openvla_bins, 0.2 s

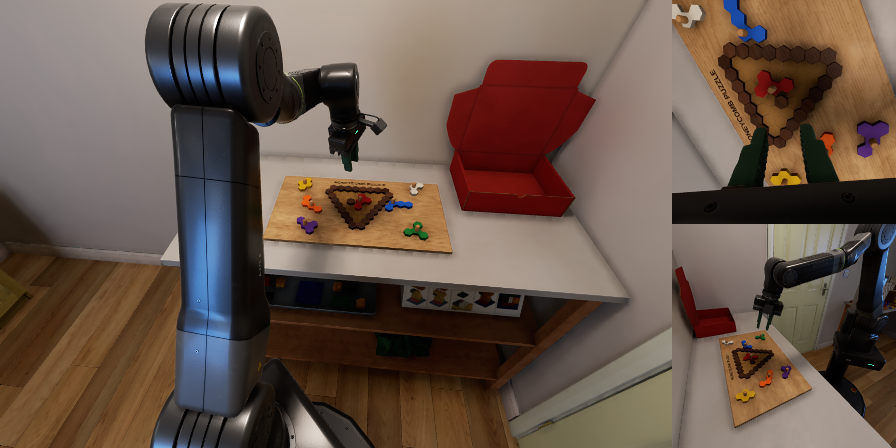R 41 -166 801, 13 55 83, -45 78 -44, 28. Camera 656, 0 -71 -71

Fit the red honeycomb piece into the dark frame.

129 134 155 110 129 112 66
